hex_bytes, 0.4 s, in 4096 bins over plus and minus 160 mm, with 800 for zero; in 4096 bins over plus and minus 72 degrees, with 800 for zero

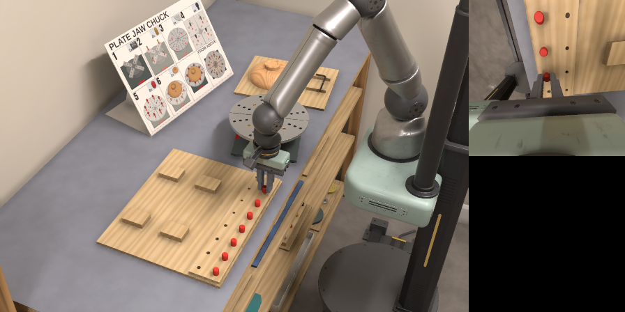R 84 1161 1249, 0 100 0, -90 0 44, 14. Base. Camera 1205, 0 65 76, 100 0 0

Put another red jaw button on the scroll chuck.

79380A460800800800FFF800800800
